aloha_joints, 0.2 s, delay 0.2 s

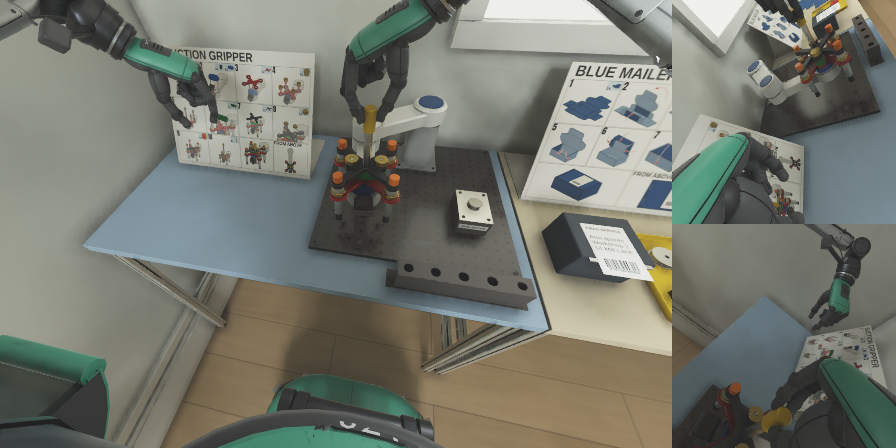R joints 96 22 -68 80 105 -79 -31, 509 39 274, -1 0 -100, 0 100 0, 12, tips 15 32 124, 24 60 125, 5 58 125, -10 43 55, -22 42 51. L joints 106 69 -90 75 122 -77 -59, 542 379 217, 0 0 -100, -45 89 0, 21, tips 15 -22 124, 15 -72 126, 6 -43 74, -10 -40 66, -22 -39 60. Torso joints 228. Base. Head 11 45. Camera 140 16 478, 59 14 -80, 19 -98 -3
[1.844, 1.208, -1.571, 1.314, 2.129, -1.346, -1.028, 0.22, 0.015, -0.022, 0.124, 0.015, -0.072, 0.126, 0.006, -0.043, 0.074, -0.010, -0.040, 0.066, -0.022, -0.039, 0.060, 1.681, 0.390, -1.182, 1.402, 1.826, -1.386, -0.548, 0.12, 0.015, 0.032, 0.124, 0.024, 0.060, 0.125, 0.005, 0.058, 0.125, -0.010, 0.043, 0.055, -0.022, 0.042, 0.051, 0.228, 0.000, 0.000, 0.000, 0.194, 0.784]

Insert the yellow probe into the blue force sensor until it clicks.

[1.844, 1.207, -1.571, 1.314, 2.129, -1.346, -1.028, 0.22, 0.015, -0.022, 0.124, 0.015, -0.072, 0.126, 0.006, -0.044, 0.074, -0.010, -0.040, 0.066, -0.021, -0.039, 0.060, 1.667, 0.393, -1.184, 1.406, 1.820, -1.378, -0.552, 0.00, 0.016, 0.047, 0.120, 0.022, 0.051, 0.122, 0.005, 0.052, 0.122, -0.010, 0.043, 0.056, -0.022, 0.042, 0.051, 0.228, 0.000, 0.000, 0.000, 0.194, 0.784]
